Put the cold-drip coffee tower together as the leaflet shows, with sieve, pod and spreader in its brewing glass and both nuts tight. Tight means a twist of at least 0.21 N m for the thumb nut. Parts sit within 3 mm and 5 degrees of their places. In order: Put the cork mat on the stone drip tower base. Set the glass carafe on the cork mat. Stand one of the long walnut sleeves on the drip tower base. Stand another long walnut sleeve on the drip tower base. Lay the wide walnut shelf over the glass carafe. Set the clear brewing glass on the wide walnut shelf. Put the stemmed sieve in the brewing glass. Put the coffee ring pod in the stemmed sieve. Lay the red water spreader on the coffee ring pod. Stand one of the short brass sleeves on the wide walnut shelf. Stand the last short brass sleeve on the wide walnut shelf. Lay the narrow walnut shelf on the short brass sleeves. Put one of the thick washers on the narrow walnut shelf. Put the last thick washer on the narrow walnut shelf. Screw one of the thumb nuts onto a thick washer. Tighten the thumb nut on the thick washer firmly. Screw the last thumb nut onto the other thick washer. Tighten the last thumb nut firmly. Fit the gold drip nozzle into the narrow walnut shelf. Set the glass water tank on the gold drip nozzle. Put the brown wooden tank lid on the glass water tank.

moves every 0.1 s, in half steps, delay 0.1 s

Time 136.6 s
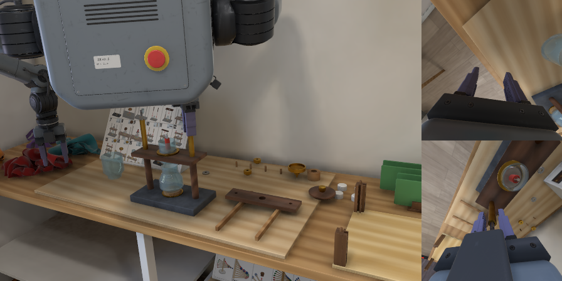C519 R478588531499600501473499596030e540484553 L359618564500600500596500527056e323508514

R500456500
R501442502e514452480
R504438502
R509442504497504499500
R519464510497508499500
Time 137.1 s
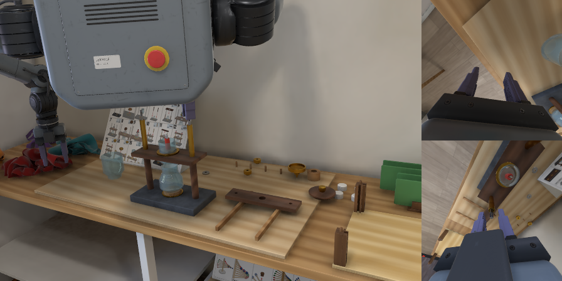C519 R479574531499600501474499596030e543475549 L359618564500600500596500527056e323508514

R532504516500512500500
R547540521500516500540
R560564528500522500540
R570576529500526500540e563556489
R577582522502528499540e566556483
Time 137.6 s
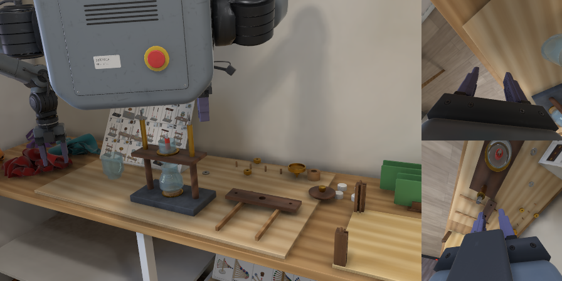C519 R491581537499600500489500599039e556479546 L359618564500600500596500527056e323508514

R583584512502530499530e572560473
R586584501500530500500
R588582493500528500500e586576446
R588580489500528500500e587582431
R582582483502530499500e579578425
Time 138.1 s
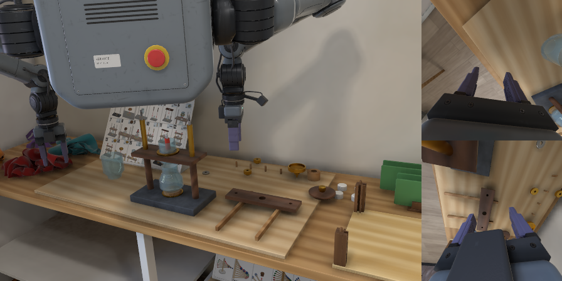C519 R515604538499600500517500599076e577497536 L359617564500600500596500527056e323508514

R575584473502530499500e565574421
R559584462500530500500e545564430
R536582450500528500500
R517570449502524499500
R504550459502516499500e506538478
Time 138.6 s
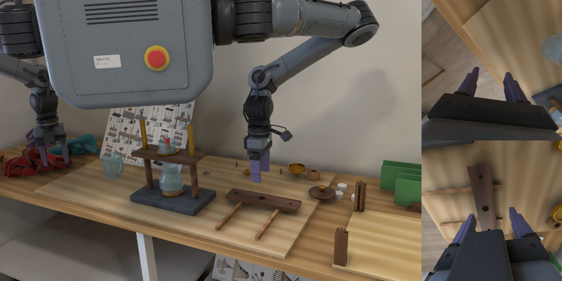C519 R530625529500600500542500591076e592516517 L360618563500600500596500527056e323508514

R498528473500510500500e505530481
hold
hold
hold
hold
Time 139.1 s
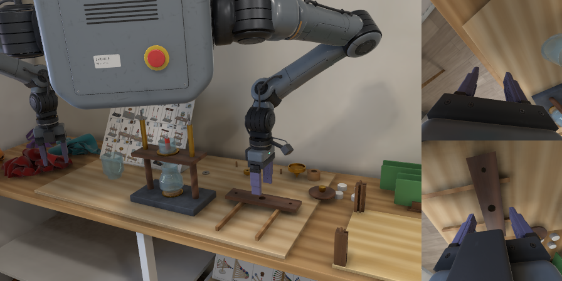C519 R531632523500600500549500587076e593522514 L359618564500600500596500527056e323508514

R500512500
R499526503
R499540503
R499548503
R500542500
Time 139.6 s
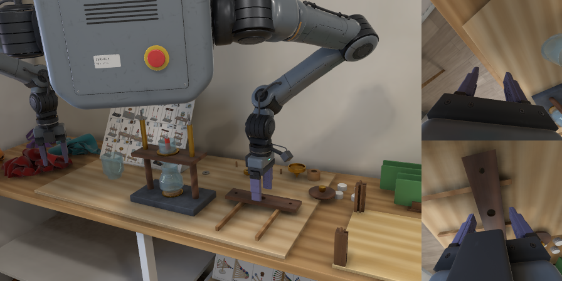C519 R530639524500600500549500587076e592525515 L359618564500600500596500527056e323508514

R500530500
R500516500
hold
hold
R500500500500500500460
R500500500500500500460
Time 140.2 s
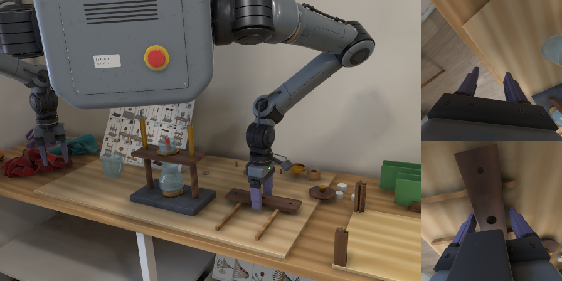C519 R530645523500600500549500587076e590529516 L359618564500600500596500527056e323508514

R500500500500500500460
hold
R500500500500500500460
R500500500500500500460
R500500500500500500490
R500500500500500500490
R500500500500500500490
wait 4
R500484500
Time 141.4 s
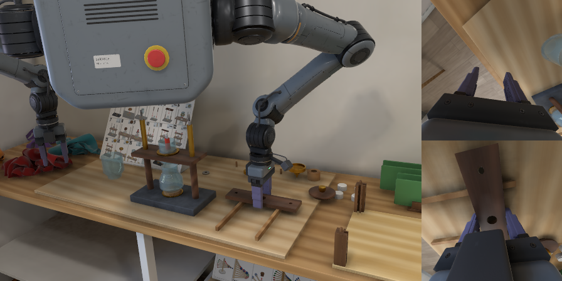C519 R530645523500600500549500587058e590529516 L359618564500600500596500527056e323508514

R499464503
R493444511e507472505
R483430523e500468516
R472424539e487470530
R461428552e472472548
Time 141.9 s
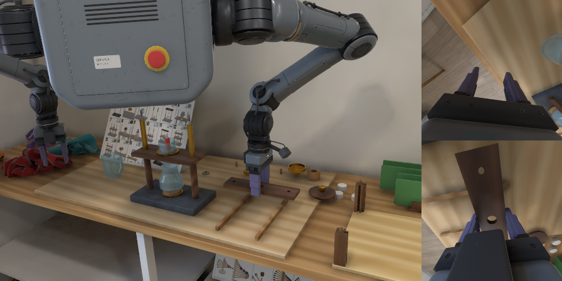C519 R529633526500600500549500587058e591523517 L360618563500600500596500527056e323508514

R451426563e465468559
R445420561e459464561
R440416555e454460561
R436416549e446444563
R431414540e436422562 Le498502497
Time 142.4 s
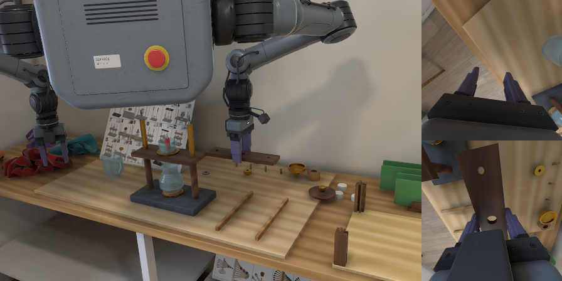C519 R515612541500600500549500587058e582514532 L359618564500600500596500527056e323508514

R428414532e431410556
R425414522e425406546
R422416513e423408535
R419416503e422410524
R417418497e424422516
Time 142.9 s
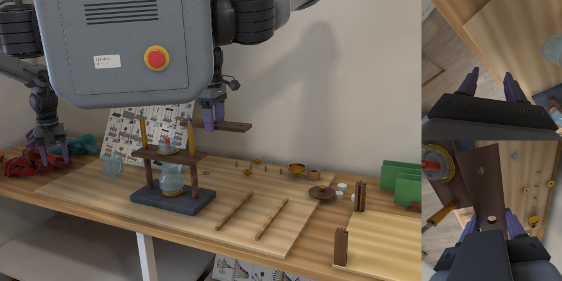C519 R495588549500600500549499587058e562490546 L359618564500600500596500527056e323508514

R422424492e432440509
R430434490e441454506
R447450491e455456498
R466468494e467456491
R485484497e483472491
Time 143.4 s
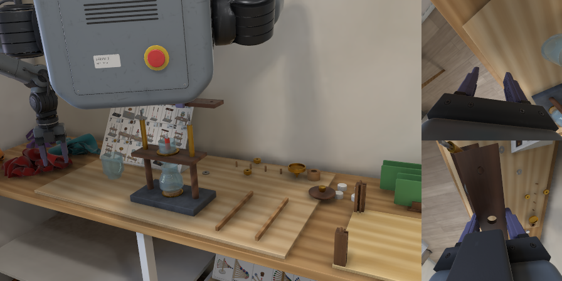C519 R475569548500600500549499587058e544473548 L359618564500600500596500527056e323508514

hold
hold
R500500500
R497500499
R485504495
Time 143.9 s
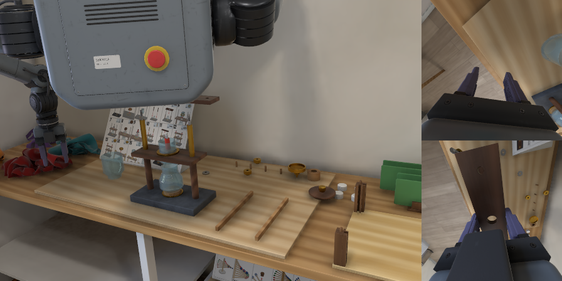C519 R473567547500600500549500587058e542469547 L359618564500600500596500527056e323509514

R471508489
R456510484
R451512482
R453512483
R462514485
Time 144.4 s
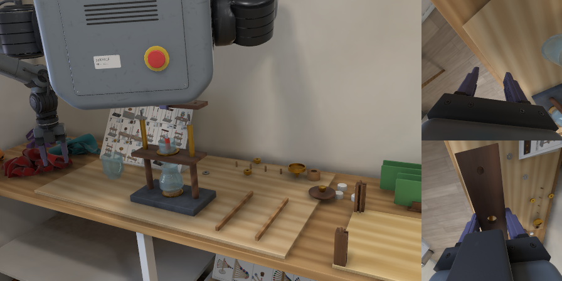C519 R463569544500600500549500587058e532471550 L359618564500600500596500527056e323509514

R477518492
R492522498
R500520500e496508505
R500512500e499502503
R500506500
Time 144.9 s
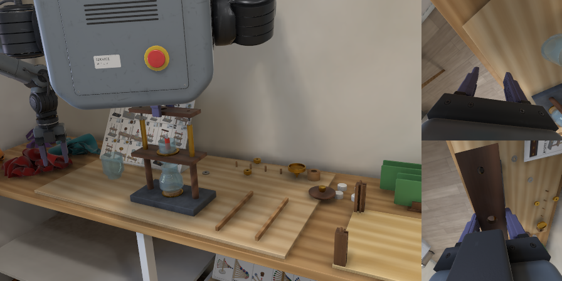C519 R459575542500600500549500587058e526474552 L359618564500600500596500527056e323509514

hold
hold
hold
R500514500
R500530500
R500532500
